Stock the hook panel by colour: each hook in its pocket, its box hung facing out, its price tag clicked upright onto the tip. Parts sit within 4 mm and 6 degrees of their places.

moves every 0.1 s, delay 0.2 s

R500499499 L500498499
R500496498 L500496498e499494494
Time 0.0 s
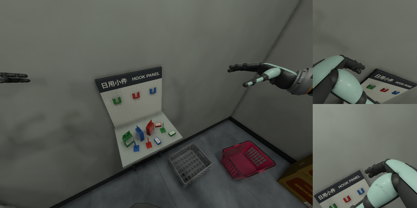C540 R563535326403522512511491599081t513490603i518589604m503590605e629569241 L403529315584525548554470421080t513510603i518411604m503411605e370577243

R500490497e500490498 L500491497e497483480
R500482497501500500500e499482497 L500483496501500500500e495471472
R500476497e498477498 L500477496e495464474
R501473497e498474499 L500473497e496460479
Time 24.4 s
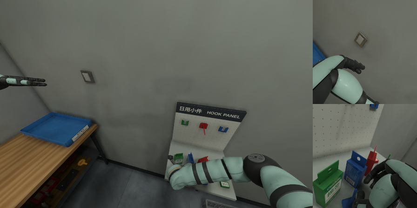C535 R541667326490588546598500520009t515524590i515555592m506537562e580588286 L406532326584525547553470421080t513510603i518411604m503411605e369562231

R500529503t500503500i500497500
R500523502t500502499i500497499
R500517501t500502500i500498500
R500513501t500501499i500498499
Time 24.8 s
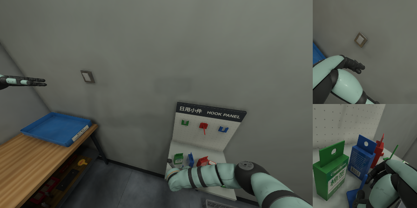C535 R541680328490588546598500520007t515526590i515553592m506537562e574595283 L406532326584525547553469421080t513510603i518411604m503411605e369562231

R500510501t500503499i501497498m500500499
R501505500t499499500i500499500m500500501
Rt500501500i501498500m499500500
Rt500499501i500501501m500500501
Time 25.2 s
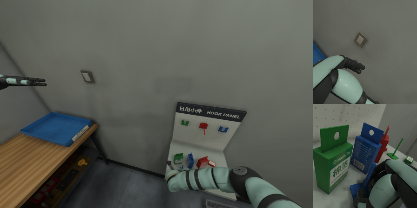C535 R541685328490588546598500520004t515528589i515551590m506537562e572598282 L406532326584525547553470421080t513510603i518411604m503411605e369562231

hold
Rt500501501i500498501
Rt500505500i500496500
Ri500495500
Rt500505500i500495500
Rt500503500i501495500
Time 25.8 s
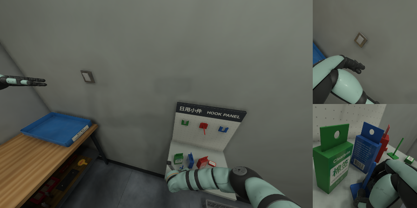C535 R541684328490588546598500520003t515528591i515550592m506537562e572598282 L406532326584525547553470421080t513510603i518411604m503411605e369562231

Rt500499499i500499499
Rt500501498i500497498m500500498
Rt500502497i500498497m500500497
Rt501504498i501496498
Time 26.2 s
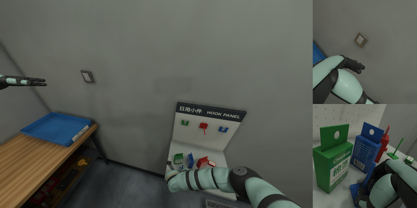C535 R541684328490588546598500520000t515530591i516546592m506537562e572598282 L406532326584525547553470421080t513510603i518411604m503411605e369562231

Rm500500497
Rm500500497
hold
Rm500500497
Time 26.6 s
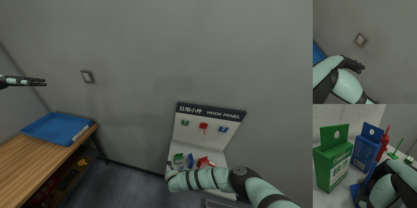C535 R541684328490588546598500520000t515531590i516545591m506537559e572598282 L406532326584525547553470421080t513510603i518411604m503411605e369562231

R501497499
R501487499
R500476499m500500498
R501472500
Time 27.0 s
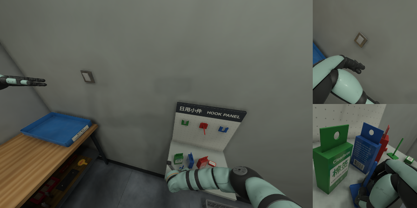C535 R541682328490588546598500520000t515531590i516545591m506537556e573597283 L406532326584525547553469421080t513510603i518411604m503411605e369562231

R501471500
R501470499
R502469499500501501500
R505464500501504503500
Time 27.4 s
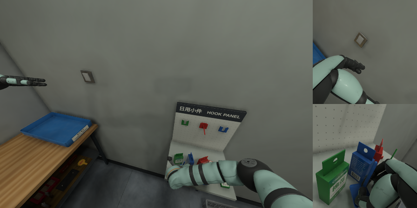C535 R541670328490588546598500521000t515531590i516545591m506537554e578589286 L406532326584525547553470421080t513510603i518411604m503411605e369562231

R509458500503507507500
R518456500506513512500
R525458501507519517500
R528464502508521520500
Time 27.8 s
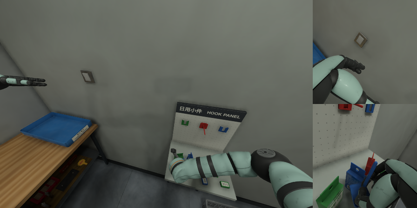C535 R545652328486585551599511509000t515531590i516545591m506537554e589578287 L406532326584525547553469421080t513510603i518411604m503411605e370562231

R529470502509522520500
R528475503509523520500
R527478504509522520500
R527480504509522520500
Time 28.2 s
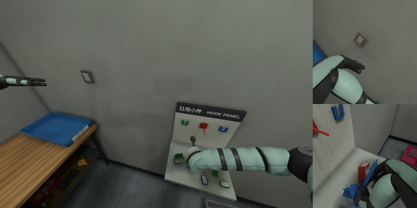C535 R557638330482572567589541481000t515531590i516545591m506537554e604570280 L406532326584525547553470421080t513510603i518411604m503411605e369562231

R527482505509522520500
R527484506509521520500
R527485506508521520500e520500477
R526486507508522520500
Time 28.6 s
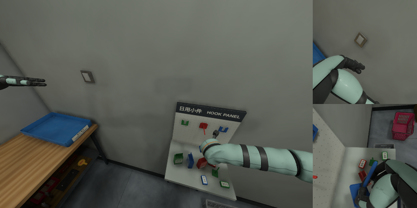C535 R569630334487556582562569462000t515531590i516545591m506537554e616567271 L406532326584525547553469421080t513510603i518411604m503411605e369562231

R526487508509522520500
R525487509509522520500
R525489510509522520500
R524490511509521519500
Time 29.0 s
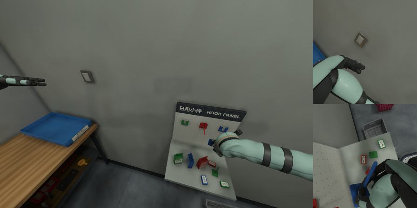C535 R580624338501543590523588458000t515531590i516545591m506537554e623567261 L406532326584525547553470421080t513510603i518411604m503411605e369562231

R524490512509521519500
R523490513509521520500
R523491515509522520500
R522492516509522520500
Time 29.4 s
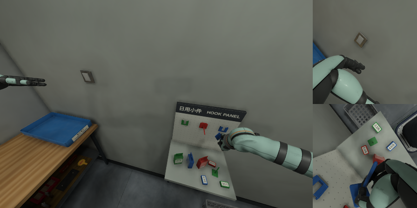C535 R591620344520534592482593469000t515531590i516545591m506537554e626568255 L406532326584525547553470421080t513510603i518411604m503411605e369562231

R521493518509521520500
R520494521509521520500
R519495523509521519500
R515496523508519516500
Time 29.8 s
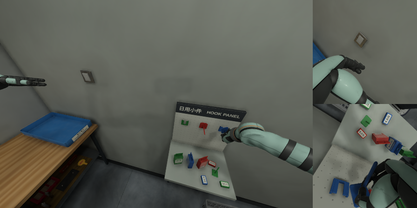C535 R601617352540532586447584494000t515531590i516545591m506537554e626571254 L406532326584525547553470421080t513510603i518411604m503411605e369562231

R510497520506514513500
R504498512504508507500
R501498503
hold
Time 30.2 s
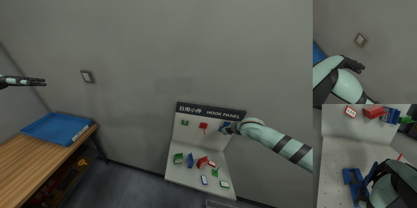C535 R606616361552533579432572514000t515531590i516545591m506537554e623574257 L406532326584526547553469421080t513510603i518411604m503411605e369562231

hold
hold
hold
R501501503500499500500
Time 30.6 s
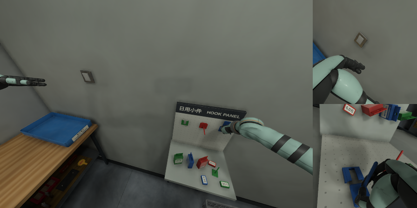C535 R606616361552533579433572514000t515531590i516545591m506537554e624574258 L406532326584525547553470421080t513510603i518411604m503411605e369562231

R502503505500498499500
R502504504
R501504502
R500505500
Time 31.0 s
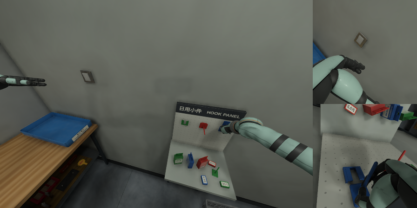C535 R607618363551532580433573513000t515531590i516545591m506537554e623575259 L406532326584525547553470421080t513510603i518411604m503411605e369562231

R500505498
R501503498
hold
hold
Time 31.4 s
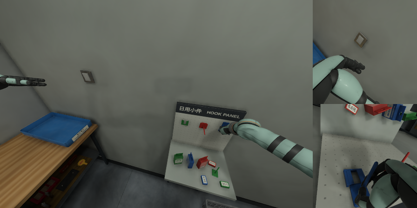C535 R607620363551532580433573513000t515531590i516545591m506537554e622576259 L406532326584525547553470421080t513510603i518411604m503411605e369562231

hold
hold
R500498499
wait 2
R500501499
R500504499501500499500
R501508499
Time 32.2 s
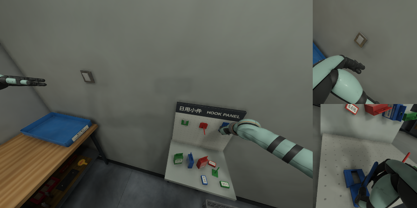C535 R607621363551532580433573513000t515531590i516545591m506537554e622577259 L406532326584525547553470421080t513510603i518411604m503411605e369562231

R501510499
R500510499
R500510499
R500507499
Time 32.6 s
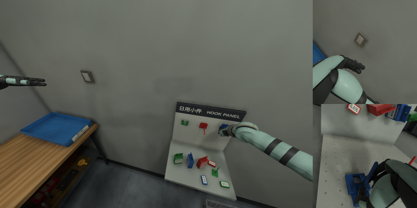C535 R607625363551531580434574514000t515531590i516545591m506537554e621579259 L406532326584525547553470421080t513510603i518411604m503411605e369562231

R501504499
hold
R500499499
hold
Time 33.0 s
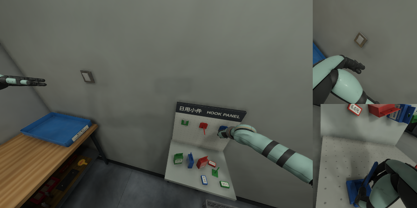C535 R607628363551531580434574514000t515531590i516545591m506537554e620581259 L406532326584525547553470421080t513510603i518411604m503411605e369562231

hold
Rt500502500i500497499
Rt500501500i500499500
Rt500499500i500501500
Rt500499500i500502500
Rt500498500i500502500
